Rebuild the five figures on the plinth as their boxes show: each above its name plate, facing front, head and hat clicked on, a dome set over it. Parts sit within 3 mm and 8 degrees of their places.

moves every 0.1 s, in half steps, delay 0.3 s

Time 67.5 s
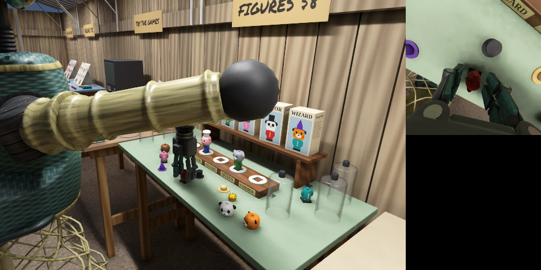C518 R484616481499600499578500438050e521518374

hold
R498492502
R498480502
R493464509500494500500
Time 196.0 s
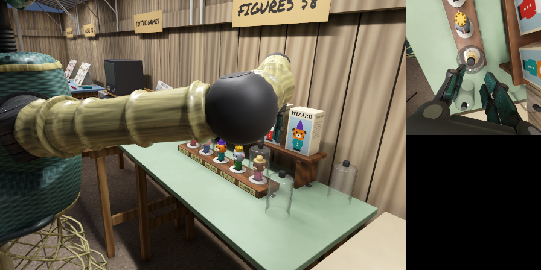C518 R565570461499600500600501507042e515522352

R606498480500502498500
R607498483499502496500
R608500489499504496500
R606502492e523508569
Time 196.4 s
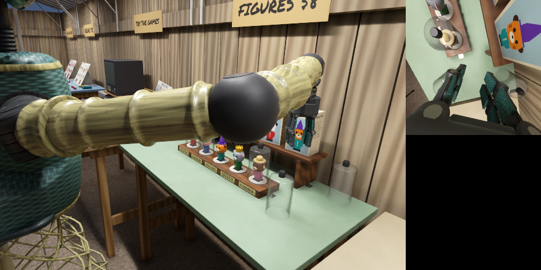C518 R589570454498600500600502505042e517522359

R598514495
R587532499
R565538502499502496500
R533534503
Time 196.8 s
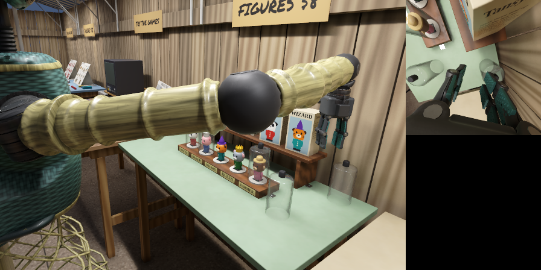C518 R609571452499600500600501504042e522523374

R510524502
hold
hold
hold
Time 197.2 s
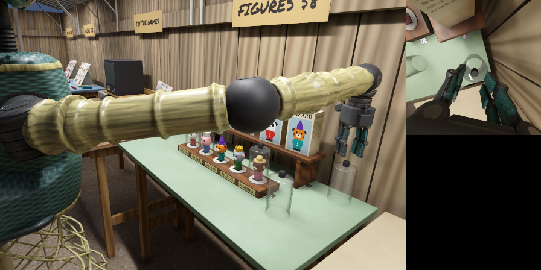C518 R621579452499600500600501503042e524527382

hold
hold
R499508504
R497518505
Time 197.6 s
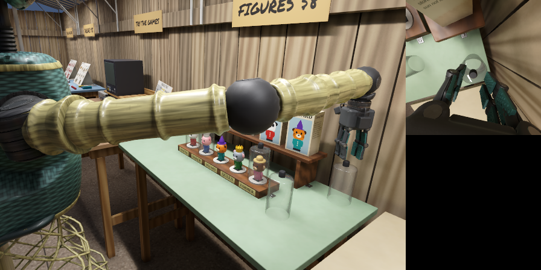C518 R621579452500600500600500503042e524527381

R497528505
R498530502
R498524502
R498516500
